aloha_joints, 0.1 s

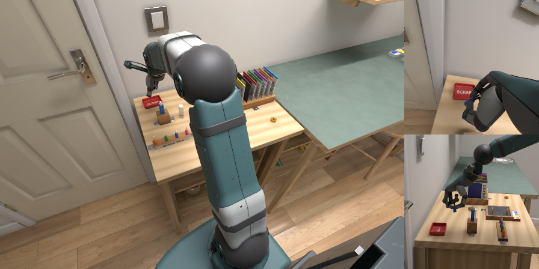R joints 6 26 89 34 36, 682 -34 919, 3 35 -94, 81 -56 -19, 2, tips 18 34 106, 19 57 108, 7 45 63. Torso joints 474. Camera 6 132 1424, 56 -35 -75, -53 -85 0
[0.106, 0.452, 1.557, 0.597, 0.628, 0.02, 0.018, 0.034, 0.106, 0.019, 0.057, 0.108, 0.007, 0.045, 0.063, 0.474]

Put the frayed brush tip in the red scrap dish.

[0.103, 0.517, 1.488, 0.622, 0.783, 0.00, 0.019, 0.043, 0.101, 0.020, 0.050, 0.104, 0.007, 0.045, 0.063, 0.474]
